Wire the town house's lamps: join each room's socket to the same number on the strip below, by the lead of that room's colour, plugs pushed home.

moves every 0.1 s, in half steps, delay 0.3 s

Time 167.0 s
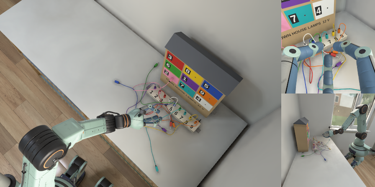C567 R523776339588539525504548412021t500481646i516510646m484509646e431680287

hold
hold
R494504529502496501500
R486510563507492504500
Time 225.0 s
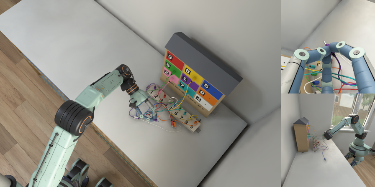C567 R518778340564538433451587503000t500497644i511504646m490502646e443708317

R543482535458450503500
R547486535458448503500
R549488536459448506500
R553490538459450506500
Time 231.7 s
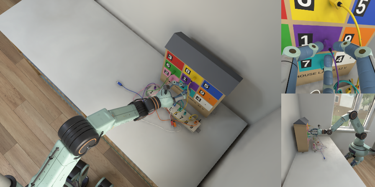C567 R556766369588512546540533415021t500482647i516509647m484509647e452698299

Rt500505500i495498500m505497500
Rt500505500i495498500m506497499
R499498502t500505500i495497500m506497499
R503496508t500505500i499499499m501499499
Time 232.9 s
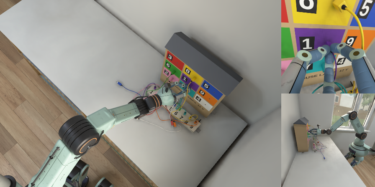C567 R557766371588512546540533414001t500496647i510507648m493507647e453700300

R510498507t500503498i491494495m507494496
R504500502t500496500i497498497m501497498
R500500496t500487500i504502498m494502499
R496500491t500485501i506503499m491504500
R494500490i507504500m490505500
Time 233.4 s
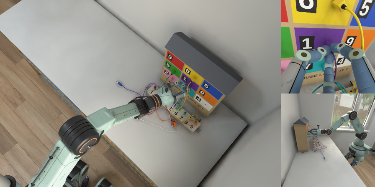C567 R557766371588512545540533414001t500497646i510506648m493506647e453699300

Rm494503500
Ri502501500
hold
hold
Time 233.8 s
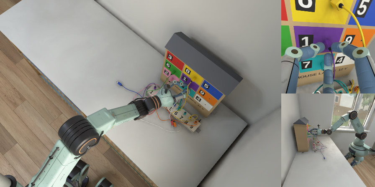C567 R556766370588512546540533415018t500482647i515508646m486508646e452698300

R472496481492498507500m500500501
R445494463486496515500
R431490454475492523500
R436492454466488532500
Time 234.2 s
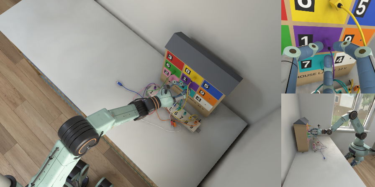C567 R555766369588513546540533414022t500481647i517509646m483510646e452698299

R443496453463484537500
R447500455463482537500
R453506456463480537500
R456508458467476539500
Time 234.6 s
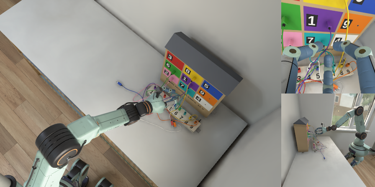C567 R541765359579539547541523412022t500481647i517509646m483510647e441685289

R463512459470472541500
R465514459472470542500
R467522463476468544500
R472530468477466545500
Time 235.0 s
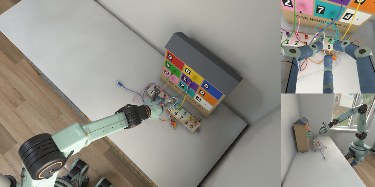C567 R530767350557570544551513415022t500481647i517509646m483510647e433678280

R480540477481464546500
R487548486485464546500
R496554495492462547500
R499558502496458547500
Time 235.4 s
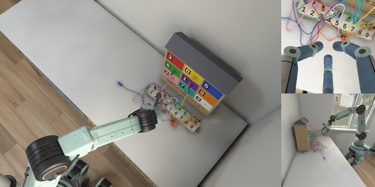C567 R521773342520589540566518427022t500481647i517509646m483510647e437680279

R500562509500456545500
R498564513504456545500
R490566515507456544500
R479568514509458540500
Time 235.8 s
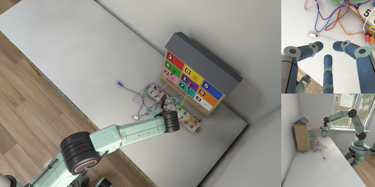C567 R519784341477591534575539447022t500481647i517509646m483510647e456693285

R472566515506468532500
R470556514503480521500
R480532508501490512500
hold
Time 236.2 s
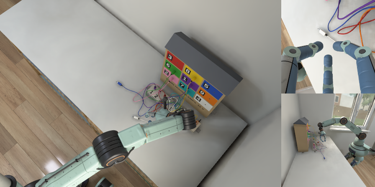C567 R515798344441577525572564473022t500481647i517509646m483510647e476718292

hold
hold
R481516502498502499500
R462532503
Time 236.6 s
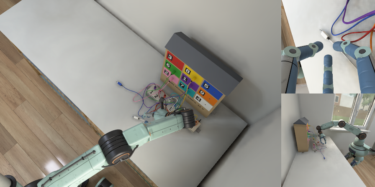C567 R511804345434572521568570478022t500481647i517509646m483510647e480729296

R466536505500502500500
R478534507
R480524508
R476510508
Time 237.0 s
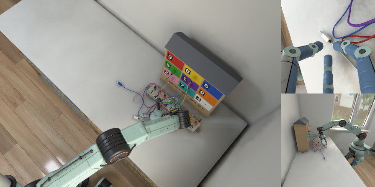C567 R506808346434572521568569477022t500481647i517509646m483510647e478726296

R476502508
R480504508
R486504506
R491506504m499502500
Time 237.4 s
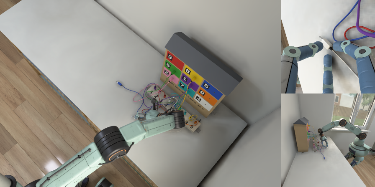C567 R501812347434572522568570477022t500481647i517509646m484509647e476724298

R494506504i501502501
hold
Rm498504502
Ri502503502
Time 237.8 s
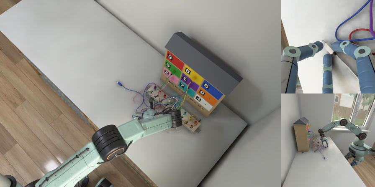C567 R499813348434572522568569477020t500481647i516508646m484507646e475723298

Rt500506500i498500502m502501502
R499510502i497500501m503500501
R500514504t500506500i496499501m504499501
Rt500506500i495500501m504500501
Rt500506499i498502501m500504501
Ri501504501
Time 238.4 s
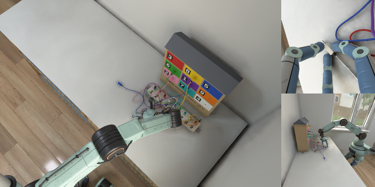C567 R499813349434572522568569477014t500485647i514506646m486506646e475723299

Rt500508496i491499496m510499496
R502498501t500514492i484494491m518494491
R508484497t500518489i478490486m523491486
R527460491
R539446486t500512493
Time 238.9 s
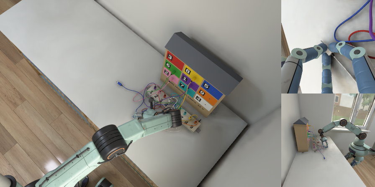C567 R499814349434572522568570477007t500489647i511503646m487503646e475723299

R528462489
Rt500510494
R502500501
hold
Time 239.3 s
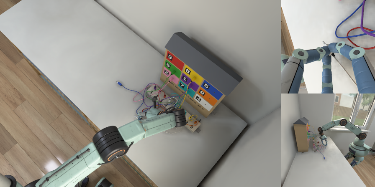C567 R504806347434572522568569477001t500497643i510503645m489503645e476723297

R500500500
R501494498
R508470493503504495500
R518444482503514490500
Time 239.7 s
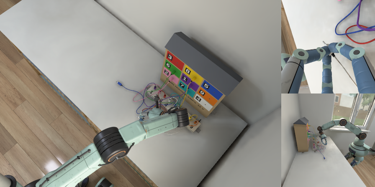C567 R505805347434572522568570477001t500497643i510503645m489503645e476723297

R533440458500532491500
R543450437496548494500
R547462430496556494500
R544472431495560493500
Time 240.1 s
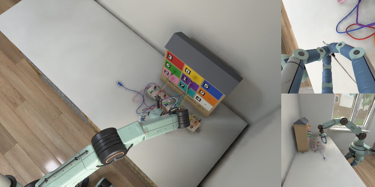C567 R507798345438574526569567474001t500497643i510503645m489503645e474717294

R543478432495562493500
R545480433496562494500
R547482434497564496500
R548482437498564499500
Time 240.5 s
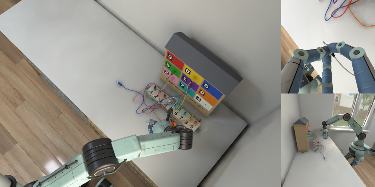C567 R517790332456578545557563447001t500497643i510503645m489503645e469703282

R550482438501560503500
R556482439505560507500
R567482447511558510500
R575484462514556512500
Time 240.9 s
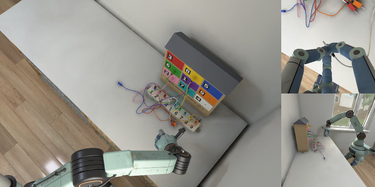C567 R528786318484580558526560425001t500497643i510503645m489503645e463693273

R581486499516552508500
R582488537517548506500
R568494573514546503500
R557496596513546502500
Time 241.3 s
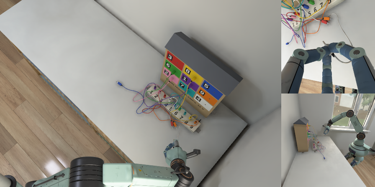C567 R543782306506575566487566426001t500497643i510503645m489503645e464692266

R545500606512542499500
R542504607510540498500
R544510603512534499500
R547512598513526497500
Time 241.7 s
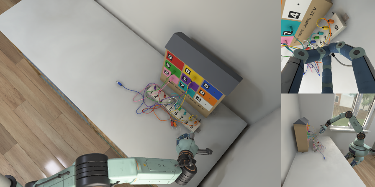C567 R560780320527568568460572443001t500497643i510503645m489503645e466695271

R544514576510514494500
R538514558505504494500
R521508533505500496500
R506502514
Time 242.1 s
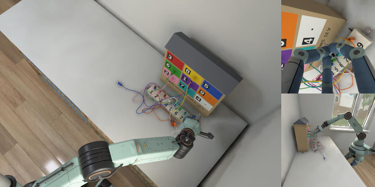C567 R571782341544563564448576461001t500497643i510503645m489503645e468701281

hold
hold
R502498505
R504494509497498501500
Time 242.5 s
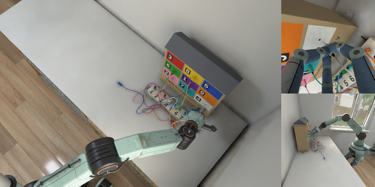C567 R576784349547560565449578465001t500497643i510503645m489503645e472707284

R504496509
R504502509
R508502511
R510502512
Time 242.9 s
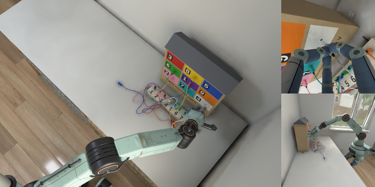C567 R576783350546560565449578464001t500497643i510503645m489503645e472708285

R507500508
hold
hold
hold
